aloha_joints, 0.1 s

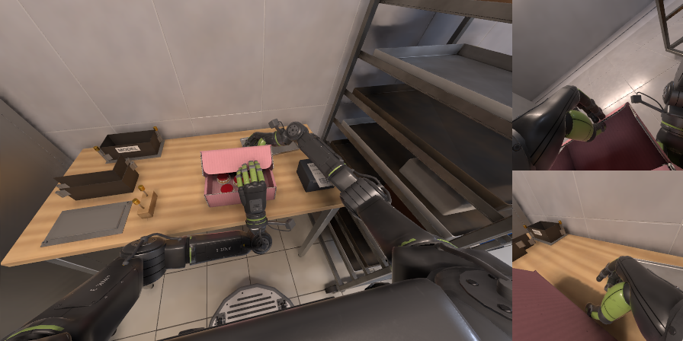R joints 51 24 -39 62 84 -55 8, 621 -79 66, -19 69 -70, 96 27 1, 29, tips 14 18 124, 15 79 125, 7 44 74, -10 40 66, -21 39 60. L joints 42 5 -97 84 -94 -97 102, 449 -76 170, 98 -3 18, 17 -2 -98, 2, tips 15 -37 125, 22 -54 126, 5 -55 126, -13 -53 121, -27 -54 109. Torso joints 450. Base. Head -11 49. Camera 98 -15 556, 65 -12 -75, -19 -98 0
[0.739, 0.080, -1.693, 1.467, -1.643, -1.696, 1.777, 0.02, 0.015, -0.037, 0.125, 0.022, -0.054, 0.126, 0.005, -0.055, 0.126, -0.013, -0.053, 0.121, -0.027, -0.054, 0.109, 0.884, 0.412, -0.687, 1.086, 1.468, -0.963, 0.145, 0.30, 0.014, 0.018, 0.124, 0.015, 0.079, 0.125, 0.007, 0.044, 0.074, -0.010, 0.040, 0.066, -0.021, 0.039, 0.060, 0.450, 0.000, 0.000, 0.000, -0.189, 0.849]

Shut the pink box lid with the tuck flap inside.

[0.736, 0.082, -1.688, 1.467, -1.617, -1.682, 1.781, 0.01, 0.017, -0.052, 0.119, 0.021, -0.045, 0.122, 0.005, -0.048, 0.123, -0.012, -0.051, 0.120, -0.027, -0.055, 0.109, 0.880, 0.414, -0.688, 1.094, 1.465, -0.960, 0.155, 0.39, 0.017, 0.009, 0.125, 0.015, 0.079, 0.125, 0.007, 0.044, 0.074, -0.010, 0.040, 0.066, -0.021, 0.040, 0.060, 0.449, 0.000, 0.000, 0.000, -0.187, 0.848]
